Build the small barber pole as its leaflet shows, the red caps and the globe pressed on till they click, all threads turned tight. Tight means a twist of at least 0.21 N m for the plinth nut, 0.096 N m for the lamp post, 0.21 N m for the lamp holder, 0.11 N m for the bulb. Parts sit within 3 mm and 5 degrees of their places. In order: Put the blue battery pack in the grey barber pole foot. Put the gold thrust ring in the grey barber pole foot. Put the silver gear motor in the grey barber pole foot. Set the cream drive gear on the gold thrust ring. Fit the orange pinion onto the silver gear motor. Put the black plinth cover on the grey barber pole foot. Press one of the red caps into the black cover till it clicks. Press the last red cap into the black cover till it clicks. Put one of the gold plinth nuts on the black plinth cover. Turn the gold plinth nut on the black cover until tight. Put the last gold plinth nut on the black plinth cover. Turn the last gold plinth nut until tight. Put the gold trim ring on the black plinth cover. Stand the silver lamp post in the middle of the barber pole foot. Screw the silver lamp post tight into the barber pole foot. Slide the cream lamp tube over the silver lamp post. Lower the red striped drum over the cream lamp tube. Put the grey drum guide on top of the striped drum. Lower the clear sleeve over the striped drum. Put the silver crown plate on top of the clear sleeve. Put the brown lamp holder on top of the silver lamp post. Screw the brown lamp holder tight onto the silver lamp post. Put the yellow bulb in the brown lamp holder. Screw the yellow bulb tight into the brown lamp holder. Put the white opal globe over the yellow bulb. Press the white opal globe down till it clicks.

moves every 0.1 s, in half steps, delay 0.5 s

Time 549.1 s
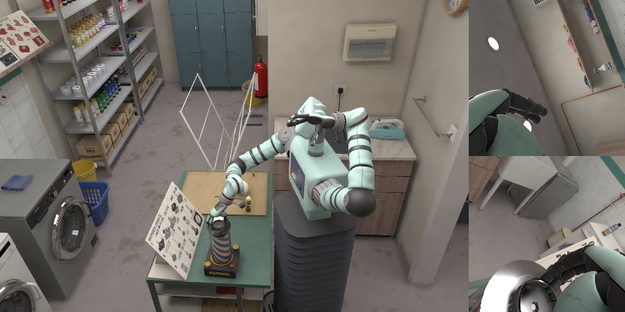C535 R462799544500600502409501458049t512507605i517568605m503569605e485779624 L541659502430521432569544443081t513510603i518411604m503410605e580691454

R502506502t502521498
R503506504
R503504504
hold
hold
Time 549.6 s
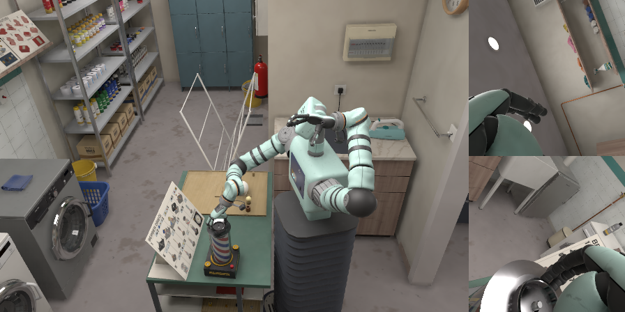C535 R462802544500600502409501458049t512507605i517568605m503569605e486780625 L541659502430521432569544443081t513510603i518411604m503410605e580691454

R500496502
hold
hold
hold
hold
hold
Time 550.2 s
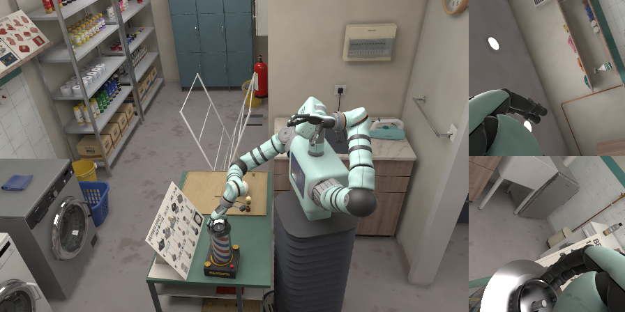C535 R462803544500600502409501458049t513507605i517568605m503569605e486781625 L542659502430521432569544443081t513510603i518411604m503410605e580691454

R503498504t500511500i500494500m500496500
Rt500499500i500499500m500499500
Ri500501500m500501500
Rt500499500i500502500m500502500
Rt500499500i500502500m500503500
Rt500498500i500503500m500503500
Rt500494500i500508500m500509500
Rt500495500m501510500
Rt500497500m501510500
Rm500504500
Rm500499500
Rm500497500
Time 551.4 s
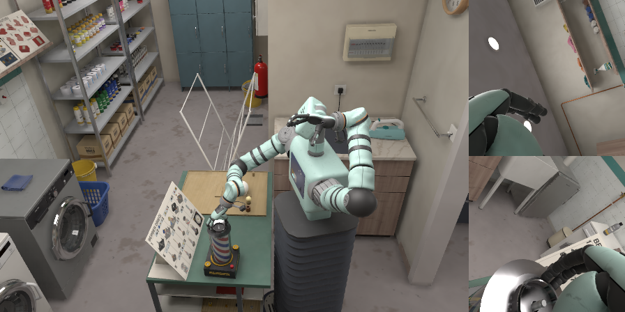C535 R462803544500600502409501458056t513504605i518572605m503572605e486781625 L542659502430521432569544443081t513510603i518411604m503410605e580691454

hold
R501496504
R501492504
R502486502
R502476502
R500466502
R501466504
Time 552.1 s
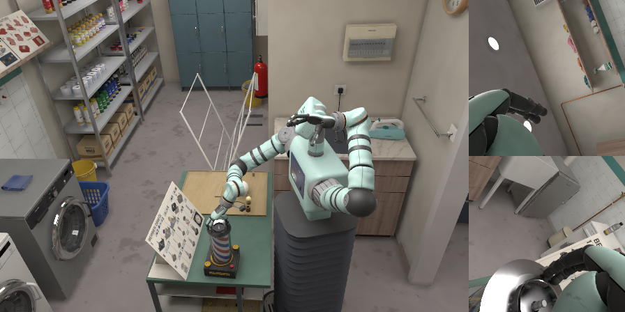C535 R462803544500600502409501458067t513500605i518579605m504579605e486781625 L542659502430521432569544443081t513510603i518411604m503410605e580691454

R503474504
R502482502
hold
hold
hold
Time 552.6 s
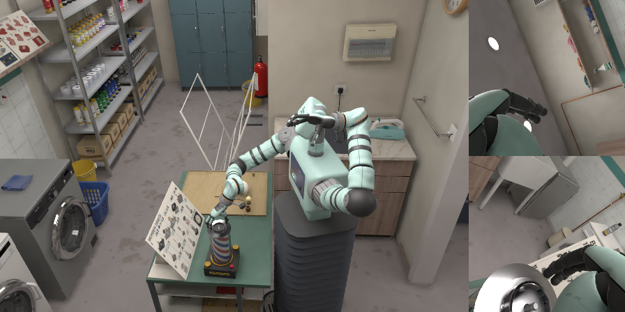C535 R462799544500600502409501458067t513500605i518579605m504579605e485779624 L542659502430521432569544443081t513510603i518411604m503410605e580691454

hold
Rt500498500i501503500m500501500
Rt500494500i501507500m501505501
Rt500491499i502509499m501509500
Rt500492499i502507499m502509500
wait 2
Rm500501500
hold
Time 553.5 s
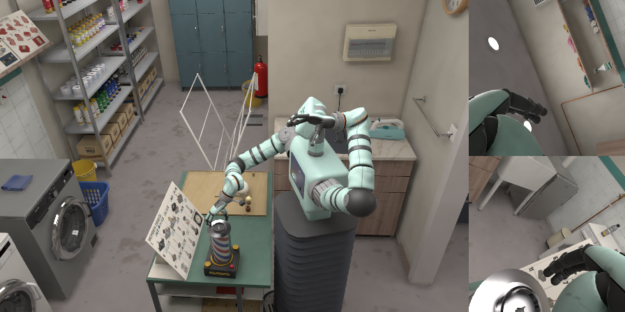C535 R462795544500600502409501458071t513497605i518582605m504580605e484777623 L542659502430521432569544443081t513510603i518411604m503410605e580691454

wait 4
R505498515500498500500t500510501i500492501m500495500
R509498533500494500500t500516501i500487501m500489500
R517500560498488500500t500515501i500487501m500489500
R524504583498482500500t500512500i500489500m500489500
R529508598500478500500t500506500i500489500m500488500
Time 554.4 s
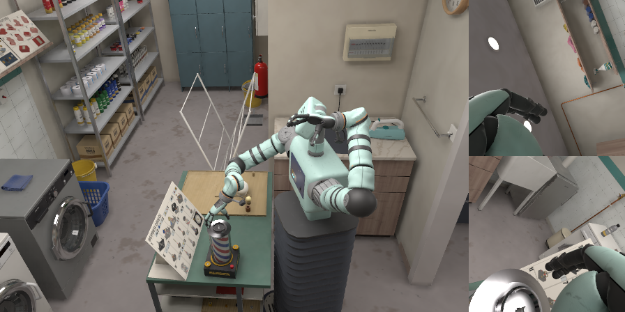C535 R462795544500600502409501458081t513490603i520589604m505589606e484777623 L542659502430521432569544443081t513510603i518411604m503410605e580691454

R530512606502478500500t500506500i500491500m500488500
R533518608502476498500t500505500i500496500m500495500e550520614
R534524605500476498500t500501500m500498500
R533530601500476500500t500505499i500497499m500498499
R533538599502476500500t500501500i500499500m500497500
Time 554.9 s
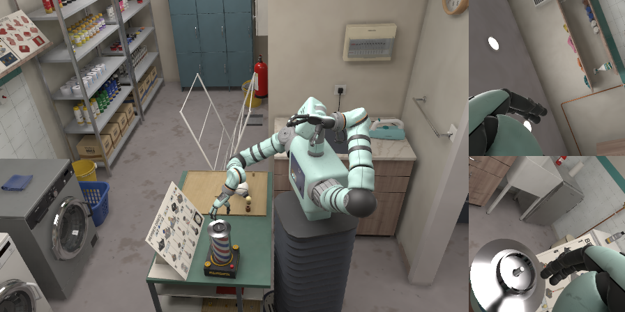C535 R466796558499600501415500448056t513507605i520573606m505576606e486780636 L541659502430521432569544443081t513510603i518411604m503410605e580691455

R535546597502476498500t500504500i500497500m500497500e601504600
R534550593500478498500t500511499i499495500m500494499
R535556587500478500500t499500500i500501500m500499500
R534562585502478500500t500498500i500502500m500501500
R533566581502478500500
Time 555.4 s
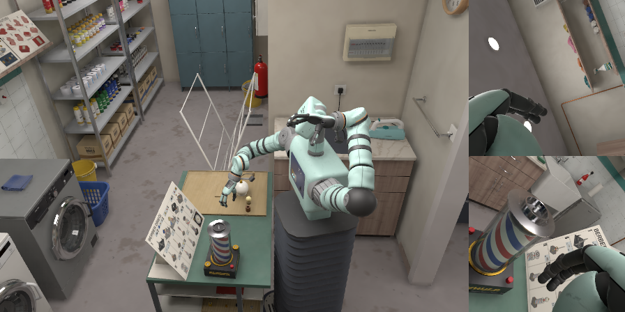C535 R474803586499600501428500430042t513512604i520566605m505567605e501785668 L542658502430521432569544443081t513510603i518411604m503410605e580691454

R532570577500480500500e588476539
R532572573500480500500e578480529
R532572573500478500500e562476522
R532572573502478500500e551474518
R531572571502478500500e541482512
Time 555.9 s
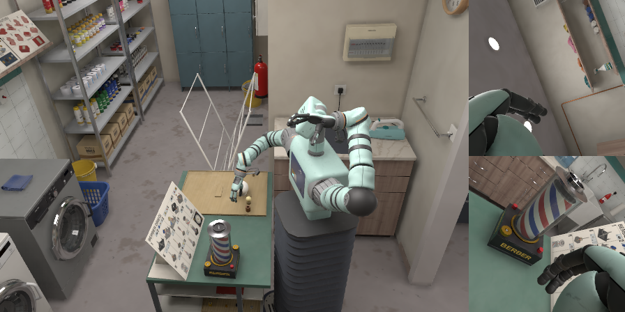C535 R484819611500600500445500416037t513515604i520565605m505565605e530783692 L542658503430521432569544443081t513510603i518411604m503410605e580691454

R524574558500480500500e529502500
R517574541500482500500e516522490
R510556520502488500500
R503536505502494500500
R500516500502496500500
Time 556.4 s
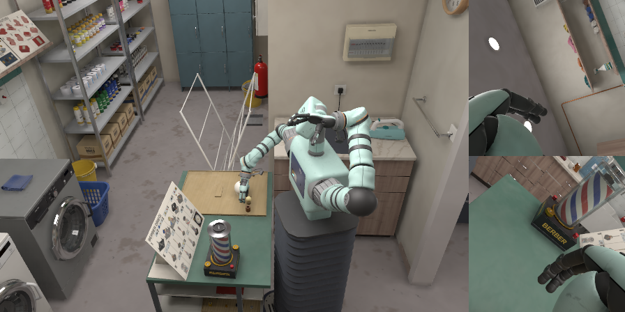C535 R493839631500600500463500407039t513514604i520566605m505566605e550776700 L542658502430521432569544443081t513510603i518411604m503410605e580691454

hold
hold
hold
hold
hold
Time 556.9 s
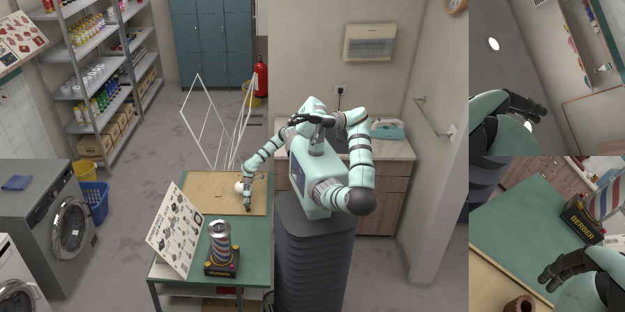C535 R496855639500600499474499403039t513514604i520566605m505566605e555780698 L542658503430521432569544443081t513510603i518411604m503410605e580691454

R498498498
R495498497
R497498496
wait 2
R500504498
R499514496
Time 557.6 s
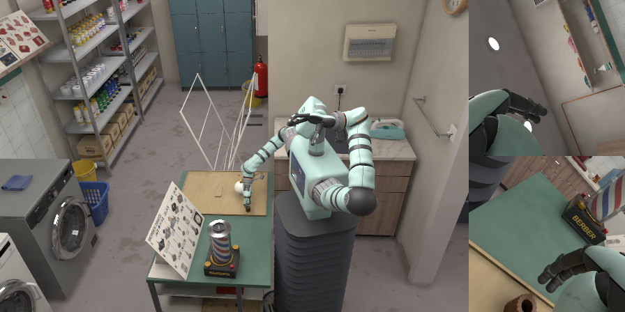C535 R496855639500600500474500403039t513514604i520566605m505566605e554780698 L542658503430521432569544443081t513510603i518411604m503410605e580691454

R497522496
R498526498
R500522500
R500516500
hold
hold
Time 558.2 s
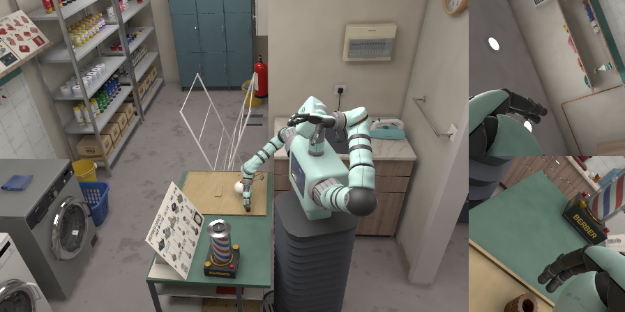C535 R496857639500600500474500403039t513514604i520566605m505566605e554782697 L542658503430521432569544443081t513510603i518411604m503410605e580691454

hold
Rt500505500i500495500m500495500
hold
Ri500495500m500495500
Rt500504500i500495500m500495500
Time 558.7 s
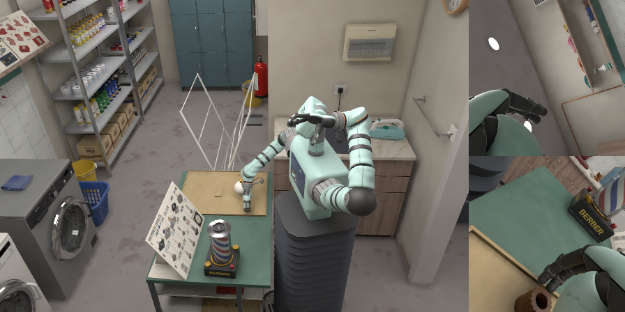C535 R496863639500600500474500403039t513514604i520566605m505566605e554786695 L542658503430521432569544443081t513510603i518411604m503410605e580691454

Rt500504500i500495500m500495500
Ri500494500m500495500
Rt500504500i500494500m500495500
Rt500499500i500494500m500500499
Rt500504499i500498499m500498499
Rt500511497i499496498m500496498
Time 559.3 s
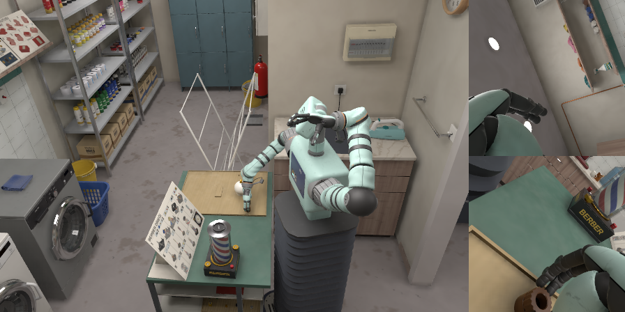C535 R496863639500600500474500403029t513518604i520560605m505560605e554786695 L542658503430521432569544443081t513510603i518411604m503410605e580691454

Rt501516496i499495498m500494498
Rt501512498i499496499m500495499
R500492498i499495499
R500478498i499494498m500494498
R500456498t501511497
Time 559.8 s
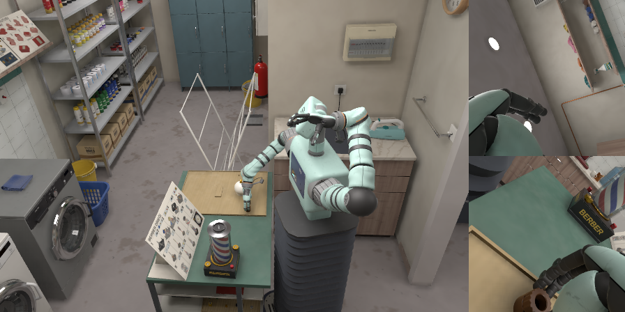C535 R496862639500600500474500403024t513519605i520554606m505556605e554785695 L542658502430521432569544443081t513510603i518411604m503410605e580691454

R497430496500498500500
R491418477500496500500t502513497
R481420447t502515496i499493498m499493498
R472428426500496498500t502516495m499492497e447504493
R470436416500494498500
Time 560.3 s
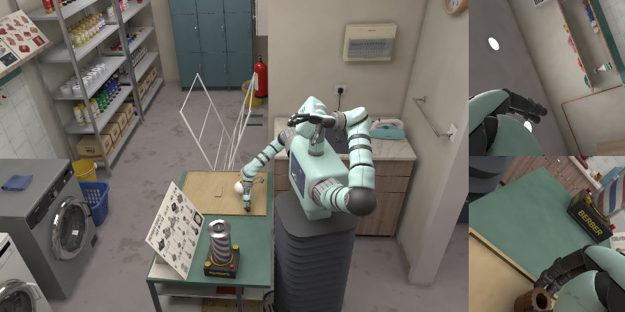C535 R496861638500600500474500403021t513522604i520555605m506556605e554784696 L542658503430521432569544443081t513510603i518411604m503410605e580691454

R467440411498496500500i498492498
R467440411498496500500t502515496
R467440413
R469438412498496500500
R469438412498496500500e415516444
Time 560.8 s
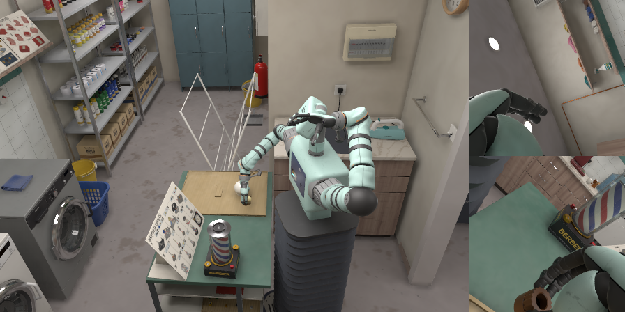C535 R492841629500600501477501403021t513522604i520555605m505555605e546777699 L542658503430521432569544443081t513510603i518411604m503410605e580691454

R469440412500496500500e413510436
R469440412500496500500e412500433
R469438412498496500500e416492430
R469440412498496500500e421486425
R470440414498496500500e426480421
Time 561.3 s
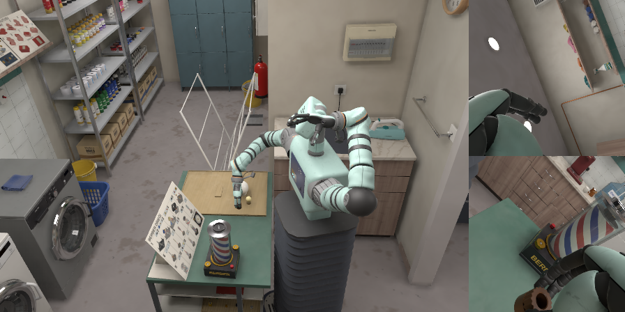C535 R483825605500600500481500402021t514522604i520555605m505555605e524782689 L542658502430521432569544443081t513510603i518411604m503410605e580691454

R470438414498496500500t500515496e432474418
R470440416498496500500e440468417
R470438414498496500500e447464415
R472438414498496500500e453460412
R473454420498496502500e464466418
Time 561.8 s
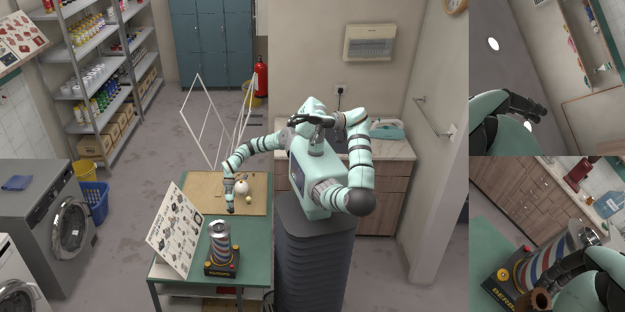C535 R474809580500600501485501401021t514522604i520555605m505555605e500782670 L542658502430521432569544443081t513510603i518411604m503410605e580691454

R475478428498496502500e480484424
R481500449
R494518479498498500500
R500520498
hold
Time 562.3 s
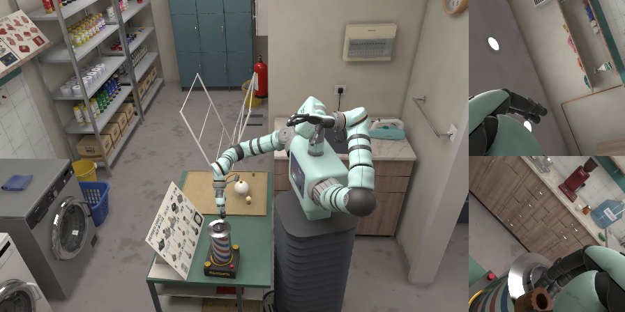C535 R466793556501600500489501401021t513522604i520555605m505555605e483772646 L541658502430521432569544443081t513510603i518411604m503410605e580691454

R501500506498500502500
hold
hold
hold
hold
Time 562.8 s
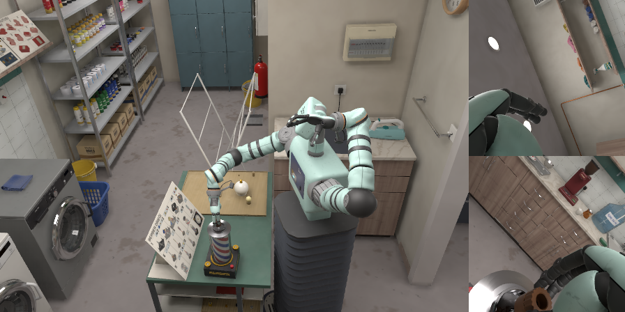C535 R462794544501600500492501400021t513522604i520555605m505555605e481771634 L541659502430521432569544443081t513510603i518411604m503410605e580691454

R505496503
hold
hold
hold
hold
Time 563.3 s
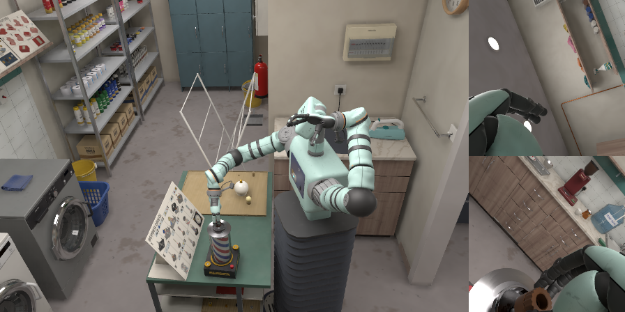C535 R461794544500600500492500400021t513522604i520555605m505555605e482772634 L541659502430521432569544443081t513510603i518411604m503410605e580691454

hold
R503500504
R503504504
R503508504
R502508502
R502508502
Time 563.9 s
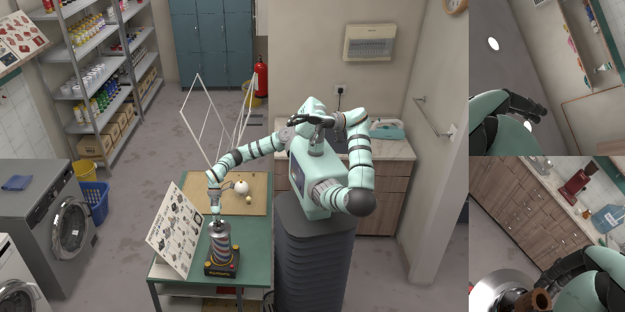C535 R462794545500600500492500400021t513522604i520555605m505555605e482772635 L541658502430521432569544443081t513510603i518411604m503410605e580691454

R502508502
R503506504
R503504504
hold
hold
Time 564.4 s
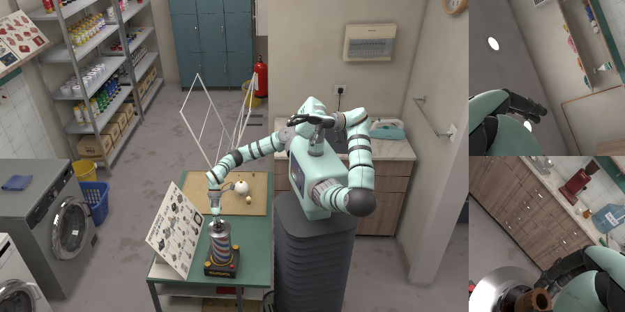C535 R462796545500600500492500400021t513522604i520555605m505555605e482773635 L541658502430521432569544443081t513510603i518411604m503410605e580691454

hold
R500500502500506500500
R500500502500514500500
R500498502500522500500
R500498502500528500500
R500498502500532500500
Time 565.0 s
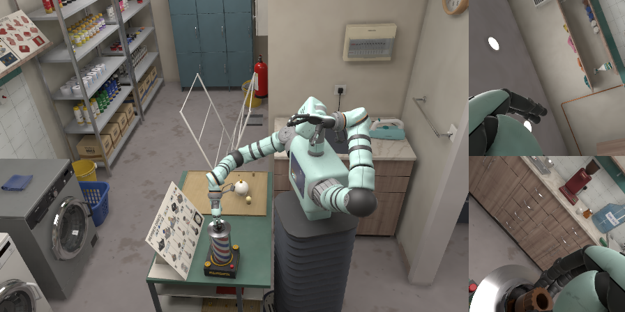C535 R462798545500600500492500400020t513522604i520554605m505555605e483774635 L542658502430521432569544443081t513510603i518411604m503410605e580691454

R501498504500534500500
R501498504500534500500
R500498502500538500500
R500498502500560500500e499502484
R501498504500586500500
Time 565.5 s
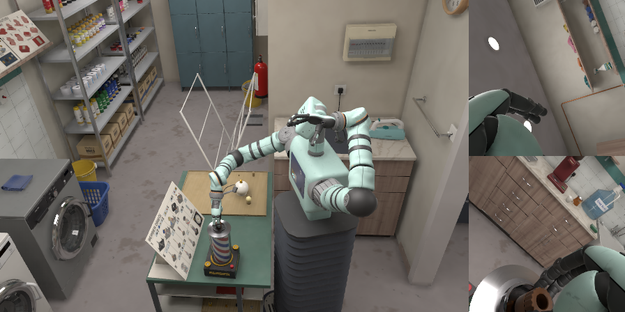C535 R462798545500600500476500403020t512522604i520554605m505555605e483774636 L542658502430521432569544443081t513510603i518411604m503410605e580691454

R503498504500598500500
R502498502500600500500
R500500502502600500500
R503498504502592500500
R502498502500556502500e502486453
